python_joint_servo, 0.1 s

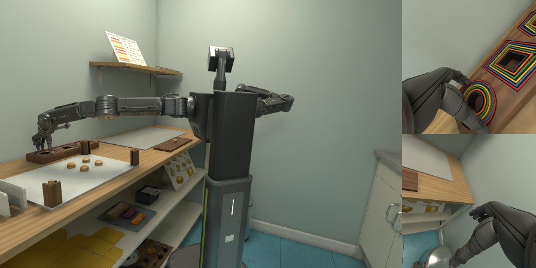R joints 141 84 -119 137 79 -78 54, 406 -286 226, 0 0 -100, 100 0 0, 81, tips 13 -10 103, 18 89 104, 3 90 105, -11 90 102, -24 88 86. L joints 83 93 -106 43 124 -39 -26, 321 809 50, 1 1 -100, -81 -59 -1, 81, tips 11 13 102, 18 -81 104, 3 -92 105, -8 -36 47, -18 -35 43. Torso joints 725. Base. Camera -918 526 406, 89 -40 -22, -40 -91 6
right.servo_j([2.455, 1.468, -2.082, 2.397, 1.384, -1.368, 0.942])
right.gripper.move(0.081)
right.move_thumb(0.013, -0.010, 0.103)
right.move_index(0.018, 0.089, 0.104)
right.move_middle(0.003, 0.090, 0.105)
right.move_ring(-0.011, 0.090, 0.102)
right.move_little(-0.024, 0.088, 0.086)
left.servo_j([1.445, 1.621, -1.853, 0.748, 2.160, -0.683, -0.446])
left.gripper.move(0.081)
left.move_thumb(0.011, 0.013, 0.102)
left.move_index(0.018, -0.081, 0.104)
left.move_middle(0.003, -0.092, 0.105)
left.move_ring(-0.008, -0.036, 0.047)
left.move_little(-0.018, -0.035, 0.043)
torso.move(0.725)
base.move(0.000, 0.000, 0.000)

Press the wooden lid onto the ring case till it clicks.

left.move_middle(0.003, -0.094, 0.105)
left.move_ring(-0.009, -0.035, 0.047)
left.move_little(-0.018, -0.034, 0.043)
